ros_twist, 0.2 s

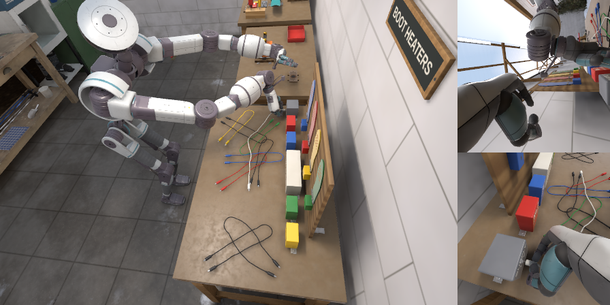R 910 163 27, 42 36 -83, -6 -90 -42, 0, tips 26 43 134, 27 69 136, 8 56 78. L 979 306 254, 81 -59 -7, 45 69 -57, 10, tips 24 -36 133, 26 -80 135, 8 -54 93. Base. Camera 864 -1039 1127, -17 60 -78, 98 13 -11

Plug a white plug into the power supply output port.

right_twist: {linear: {x: 0.017, y: 0.000, z: 0.001}, angular: {x: 0.00, y: 0.00, z: 0.00}}
right_gripper: {position: 0.000}
right_thumb: {thumb_x: 0.009, thumb_y: 0.063, thumb_z: -0.043}
right_index: {index_x: 0.014, index_y: -0.060, index_z: -0.045}
right_middle: {middle_x: 0.000, middle_y: 0.000, middle_z: 0.000}
left_twist: {linear: {x: 0.000, y: 0.000, z: 0.000}, angular: {x: 0.00, y: 0.00, z: 0.00}}
left_gripper: {position: 0.010}
left_thumb: {thumb_x: 0.000, thumb_y: 0.000, thumb_z: 0.000}
left_index: {index_x: 0.000, index_y: 0.000, index_z: 0.000}
left_middle: {middle_x: 0.000, middle_y: 0.000, middle_z: 0.000}
cmd_vel: {linear: {x: 0.000, y: 0.000}, angular: {z: 0.00}}
